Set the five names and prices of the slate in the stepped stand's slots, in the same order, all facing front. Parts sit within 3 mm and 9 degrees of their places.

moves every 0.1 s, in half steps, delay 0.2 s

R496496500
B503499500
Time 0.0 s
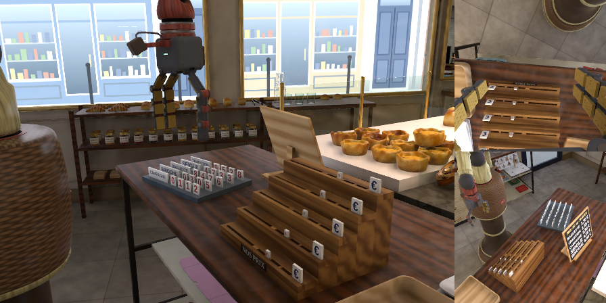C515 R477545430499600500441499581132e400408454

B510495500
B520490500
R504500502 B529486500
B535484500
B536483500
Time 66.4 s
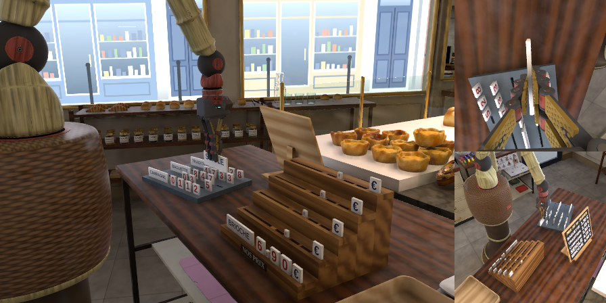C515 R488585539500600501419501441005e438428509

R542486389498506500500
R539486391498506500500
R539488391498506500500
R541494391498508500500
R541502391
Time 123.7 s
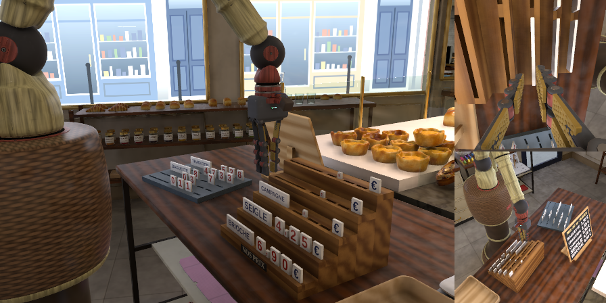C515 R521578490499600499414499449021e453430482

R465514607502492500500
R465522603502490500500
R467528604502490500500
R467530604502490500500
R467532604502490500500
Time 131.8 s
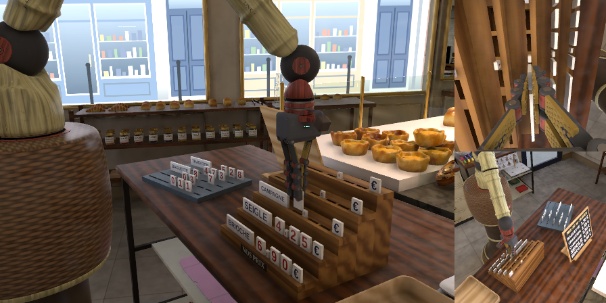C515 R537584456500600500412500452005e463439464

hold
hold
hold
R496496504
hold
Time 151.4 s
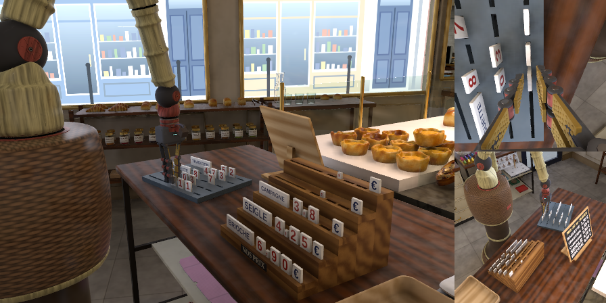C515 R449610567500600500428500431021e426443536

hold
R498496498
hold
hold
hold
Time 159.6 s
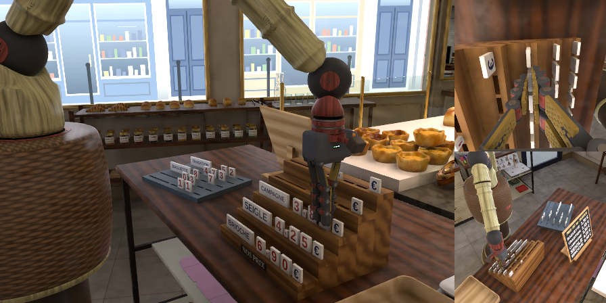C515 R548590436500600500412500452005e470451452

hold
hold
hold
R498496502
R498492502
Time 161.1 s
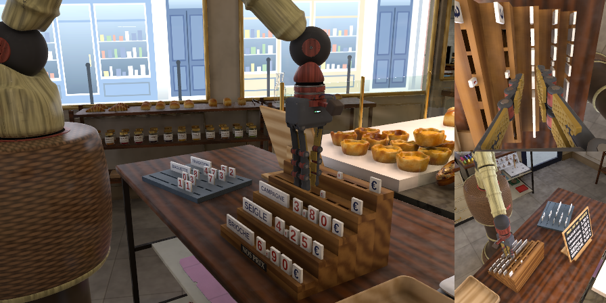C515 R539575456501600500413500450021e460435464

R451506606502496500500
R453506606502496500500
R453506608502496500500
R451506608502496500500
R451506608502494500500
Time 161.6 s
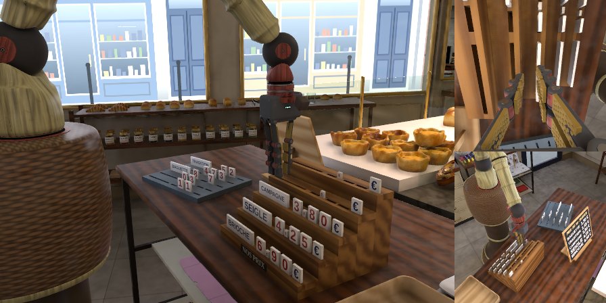C515 R528577483500600500415500447021e455431478

R453506606502494500500
R451508606502494502500
R451512606
R453514606502496500500
R453516606502494500500
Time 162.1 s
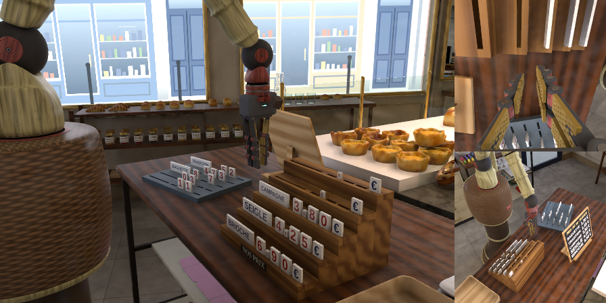C515 R516580510500600500418500443021e451430492

R453516606502494500500
R451518604502494500500
R453518604
R453516604502496500500
R453516604502494500500
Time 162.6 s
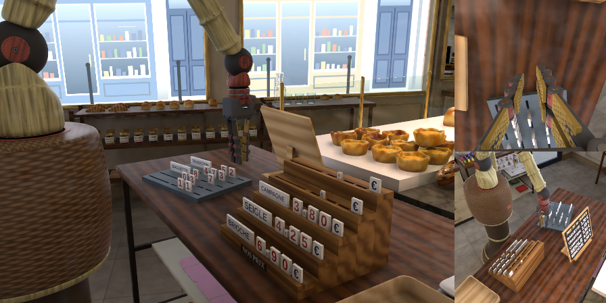C515 R504585537500600500420500440021e447432507

R453518604502494500500
R455518605502494500500
R453518604
R453516604502496500500
R453516602502496500500
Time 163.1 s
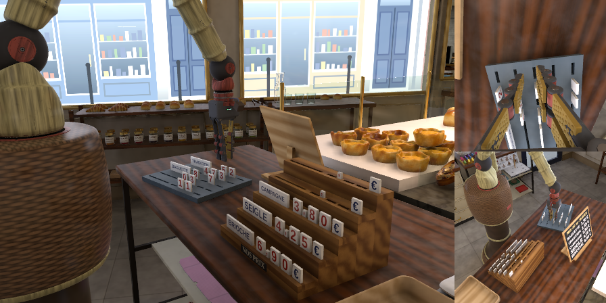C515 R493590564500600499423500436021e442438523

R455516603502494500500
R455518603
R455518603504496502500
R455516603504496502500
R455514603502496500500
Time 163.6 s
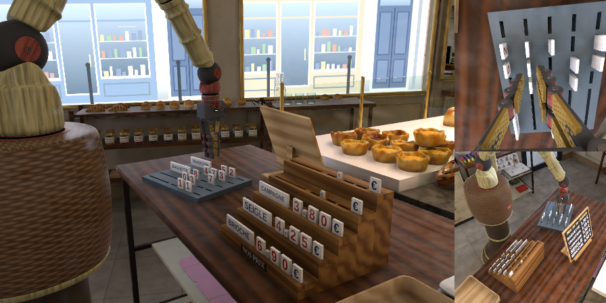C515 R482595588501600499425500434021e437444536

R455516601502496500500
R458520593
R465520579502498500500
R475518554
R486510529
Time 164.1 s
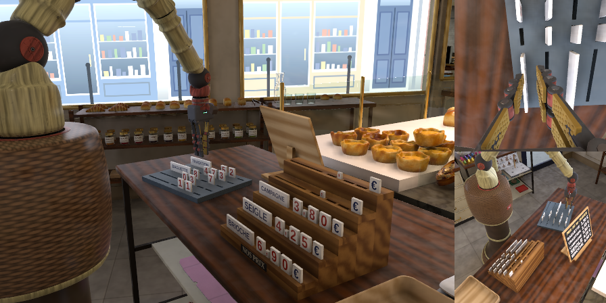C515 R471601613500600499427499431021e431454550

R495504508
hold
hold
hold
hold
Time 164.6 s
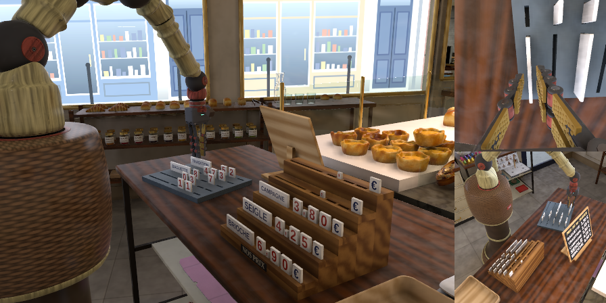C515 R469603619500600500427500431021e430459555

hold
R500496496
R501496494
hold
R500496496
hold
R500496496
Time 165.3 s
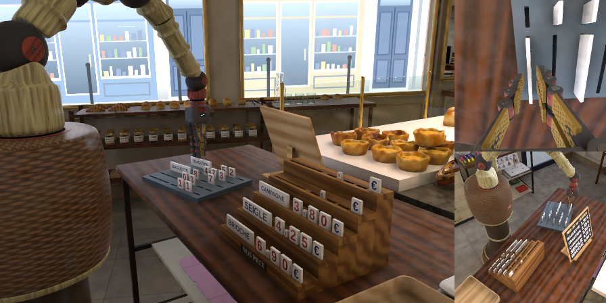C515 R469603619500600500427500431021e430459555

hold
R500506496
R502518496
R502532496
R502534496
R500524496
hold
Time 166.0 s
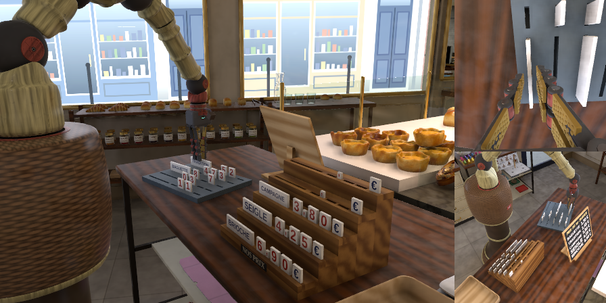C515 R469607619500600500427500431021e431462555

R498496498
hold
hold
R500498496500500500479
hold
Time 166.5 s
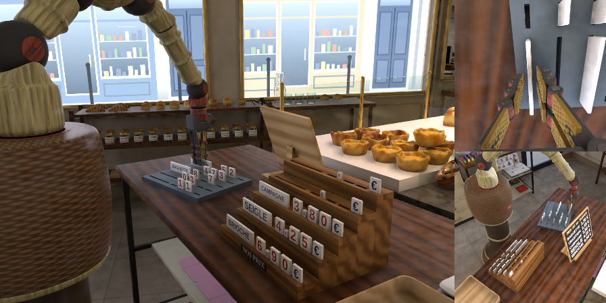C515 R469611619500600500427500431021e431464556

hold
hold
hold
hold
R498496498
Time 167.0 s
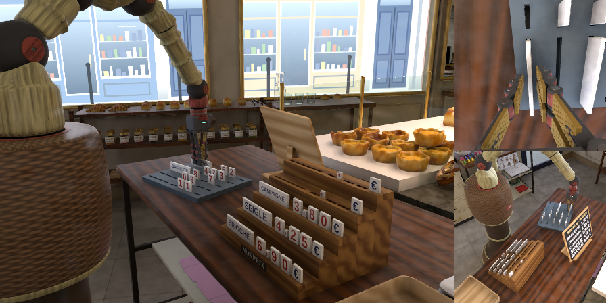C515 R469611619500600500427500431017e431465556

hold
hold
hold
hold
hold
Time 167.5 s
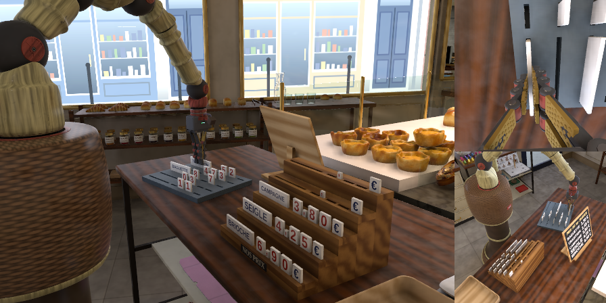C515 R469611619500600500427500431005e431465556

R500490498
R500478496
R500456496
R498428496
R503412490
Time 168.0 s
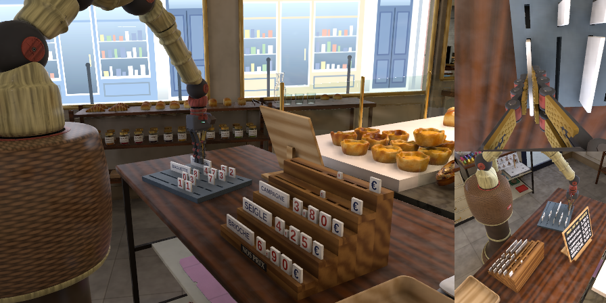C515 R469609619500600500427500431005e431462555

R512418473
R525440446
R539460421500502500500
R546472402500504500500
R549474394500506500500
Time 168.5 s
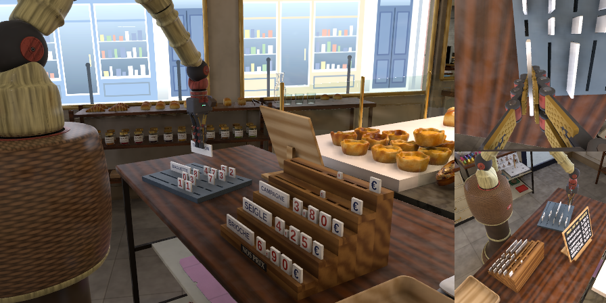C515 R472592614500600500427500431005e430450549

R551474394500506500500
R549474394498506500500
R549476396498506500500
R551476396498506500500
R551478394498506500500
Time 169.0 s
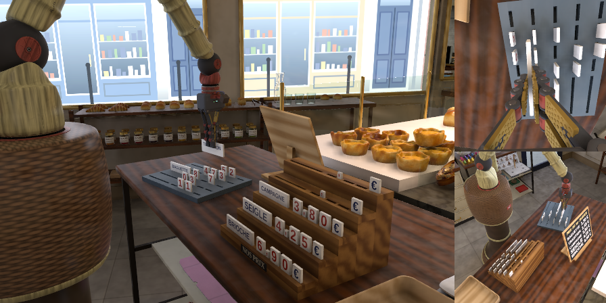C515 R485586586500600501424501435005e437438531

R551476394498506500500
R551474394498506500500
R551474394498506500500
R549476394498506498500
R549478394498506498500
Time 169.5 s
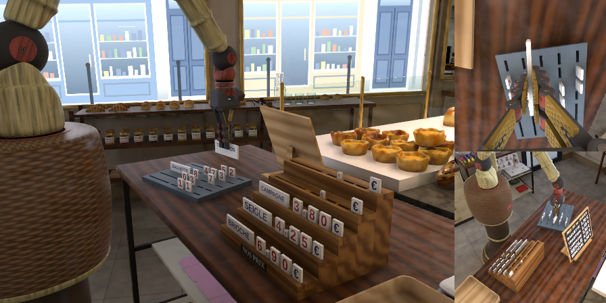C515 R498581560500600501421500439005e442432516

R551476394498508500500
R551476394498508500500
R551476396498506500500
R551474396500506498500
R551474396500506500500
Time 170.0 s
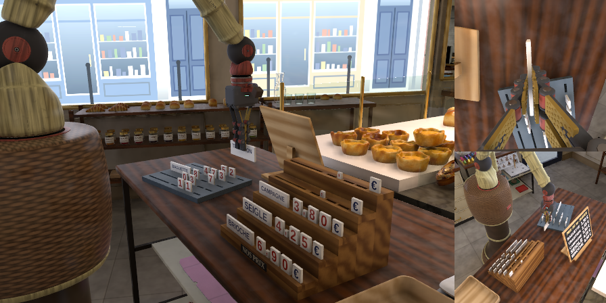C515 R511576534500600501417500444005e447428501

R549476394498506500500
R549478396498506500500
R549482396498506498500
R549482396498506498500
R549486398
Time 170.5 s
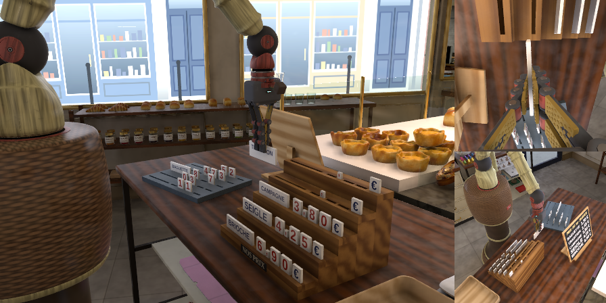C515 R524570507500600501414500448005e451428488

R544492407498504500500
R532510426
R522524452
R508530479
R501524494
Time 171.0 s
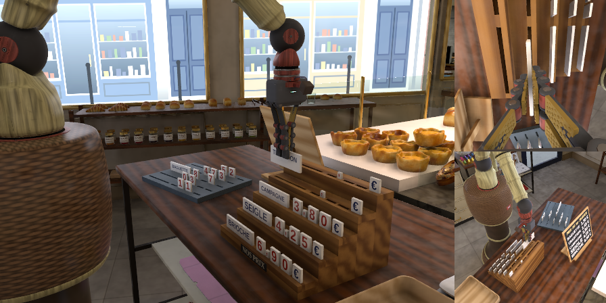C515 R536570485499600501413500451005e458432478

R496512502
hold
hold
hold
hold
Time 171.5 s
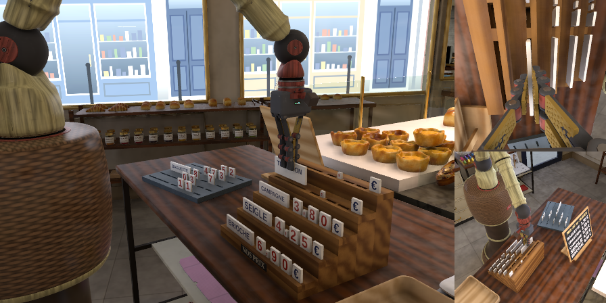C515 R537575483500600500413500451005e459434477

hold
hold
R496496504
R494496503
hold
hold
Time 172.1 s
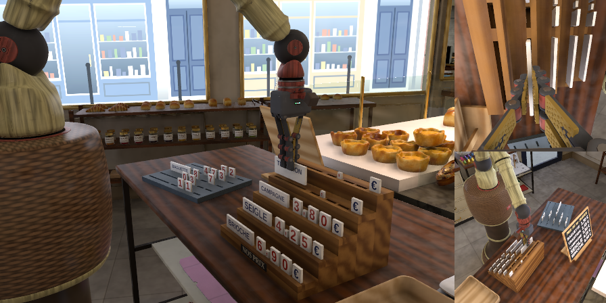C515 R537575483500600500413500451005e459434477

R498496500
hold
R498500500
R498504498
R498506498
R498506498
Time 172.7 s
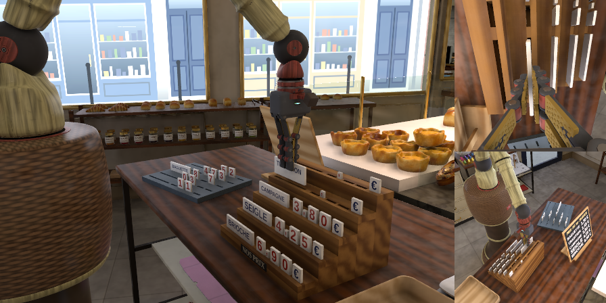C515 R536576483500600500413500451005e459434478

R498506500
R496506500
R496506500
R496506500
R498506500
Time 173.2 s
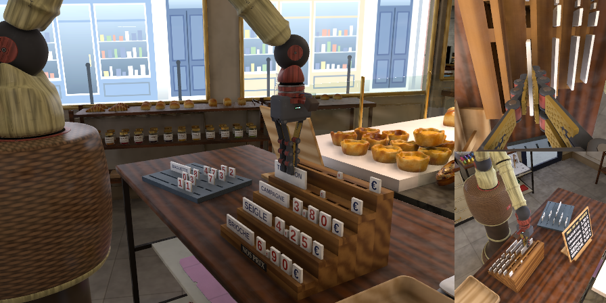C515 R537579483500600500413500451005e460436477

R498504502
R498504502
R496506502
hold
R498500500
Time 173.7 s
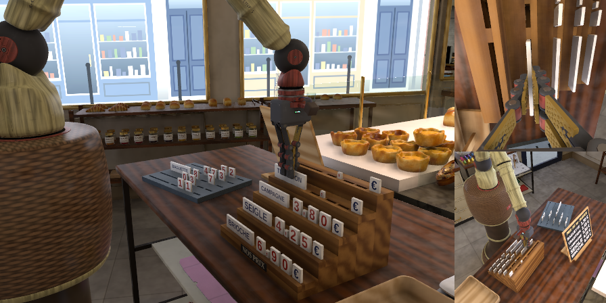C515 R537581483500600500413500451005e462437478

R498496500
hold
hold
R496496500500500500515
hold
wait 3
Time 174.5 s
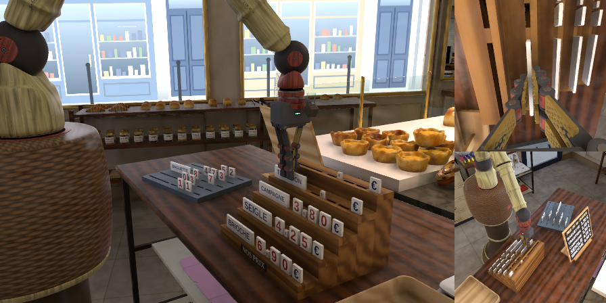C515 R537581483500600500413500451008e462437477

hold
R498494502
R498482502
R496464502
R492442503
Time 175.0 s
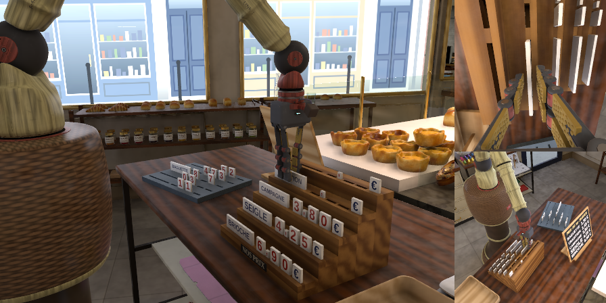C515 R537581483500600500413500451021e461437478

R483434513
R463452533500498500500
R443480553500496500500
R426500570500494500500
R419508577500492500500
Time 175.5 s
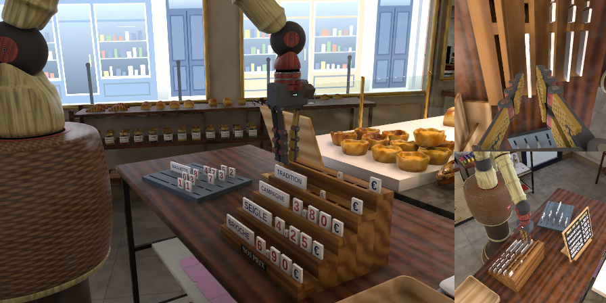C515 R534570486500600500413500451021e455430479

R415518579500492500500
R415528579500492500500
R417536577502492502500
R419540575502490502500
R419542575502490500500
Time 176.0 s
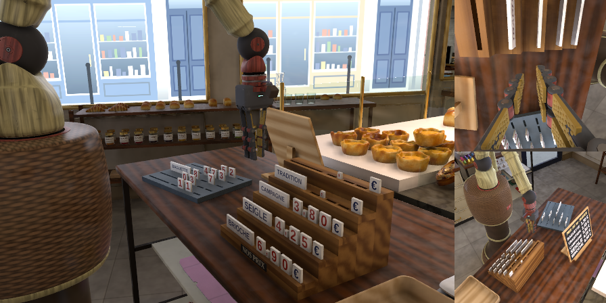C515 R512575506501600500416500445021e445425490

R419542575502490500500
R419542575502490500500
R419542573502492500500
R419542573502492500500
R419542573502492502500
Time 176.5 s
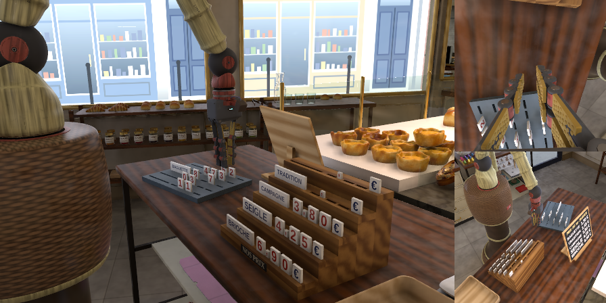C515 R492586526501600500422500438021e441428503

R419542575502492502500
R421542574502492500500
R426540570502492500500
R433538561
R452530544502496502500
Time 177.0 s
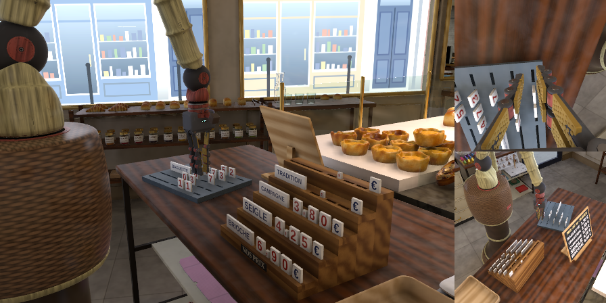C515 R472597545501600500426500433021e435434518

R472520526
R489508509
R498500500502500500500
hold
R500496498
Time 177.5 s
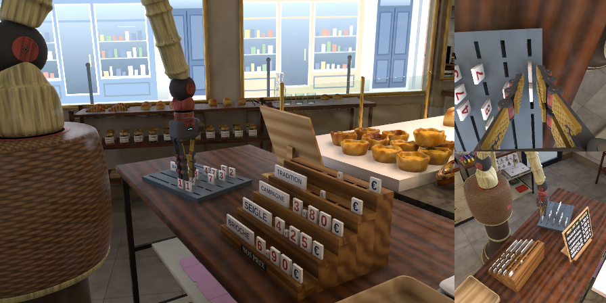C515 R463603553500600500428500431021e433437524

hold
hold
hold
R503498494
hold
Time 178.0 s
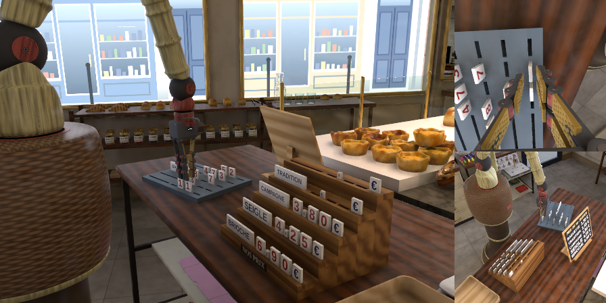C515 R463603553500600500428500431021e433437524

hold
hold
R496508498
R496522500
R496532498
R498532498
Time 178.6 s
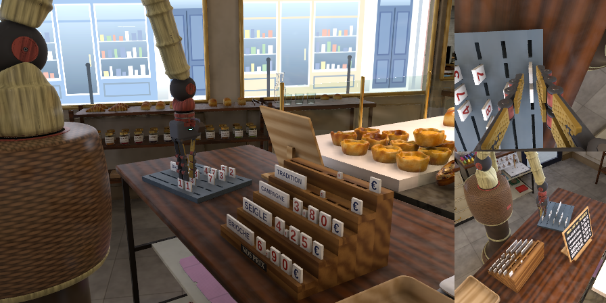C515 R463605553500600500428500431021e434439525

R500518498
hold
R500496498
R498496496
hold
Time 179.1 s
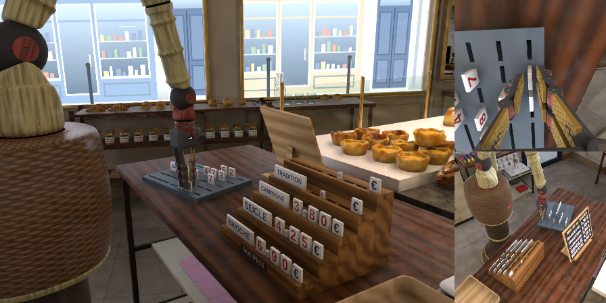C515 R463610553500600500428500431021e436443527

hold
R500498498500500500479
hold
hold
hold
hold
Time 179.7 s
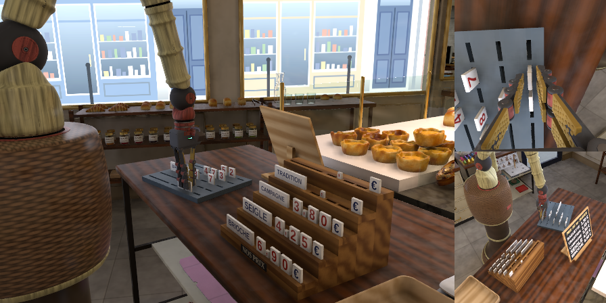C515 R463611553500600500428500431021e436443527

hold
hold
hold
hold
hold
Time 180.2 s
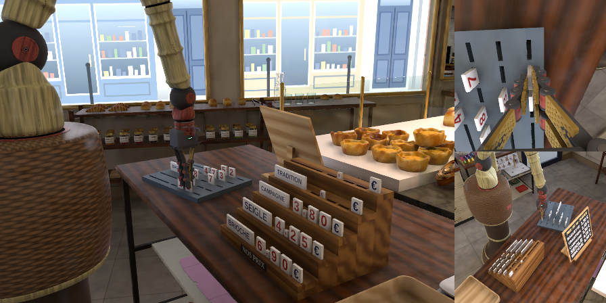C515 R463611553500600500428500431006e436443527

R498494498
R498482498
R500466498
R500438496
R503416492
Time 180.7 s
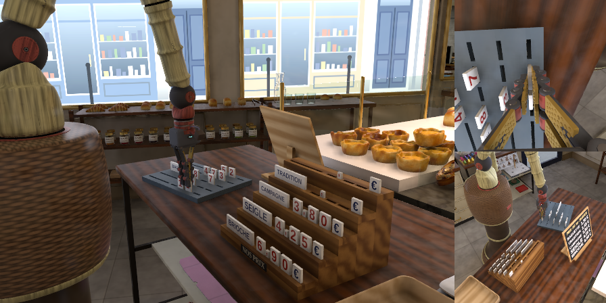C515 R463609553500600500428500431005e436442526

R516414481
R531428465500502500500
R553448442500504502500
R569462424500506502500
R578468414498506500500
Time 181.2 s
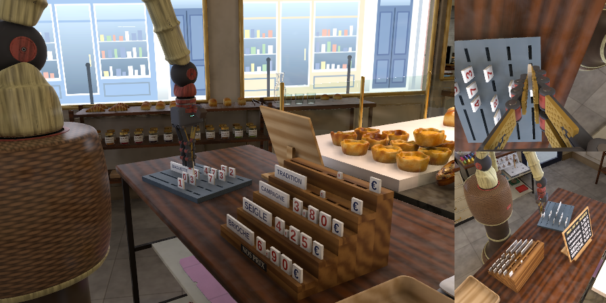C515 R469590547500600501427501432005e431428514

R578468414498506498500
R576468414498506498500
R576468414498508498500
R578468414498508498500
R577468416498508500500
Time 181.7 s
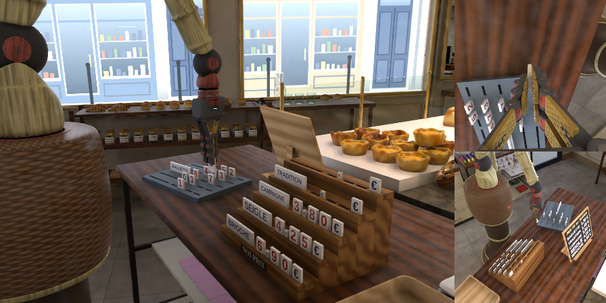C515 R488583526500600501423501436005e438424500

R575468416498508500500
R577468416498508498500
R575468416498508498500
R575468416498508500500
R575466416498508500500
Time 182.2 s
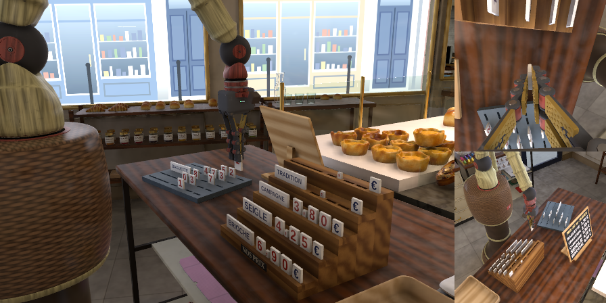C515 R508575505500600501419501441005e444424488

R575468418498508500500
R575466418498508498500
R573468418498508498500
R573470418498506498500
R575474418498506498500
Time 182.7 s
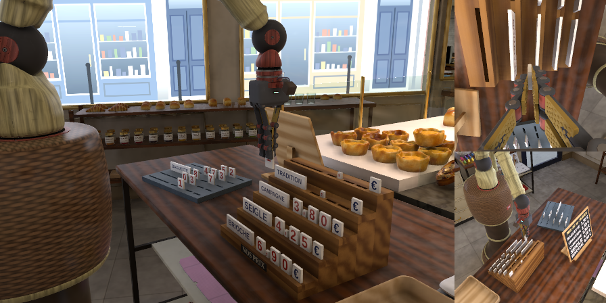C515 R528568484500600501415500447005e451426477

R575486418498506498500
R571498422498506498500
R551526440
R533544463
R511550485
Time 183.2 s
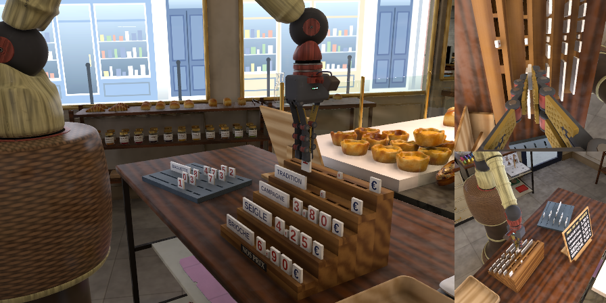C515 R546567464500600501413500451005e461434468

R502536496
R496516502
hold
R496496502
hold
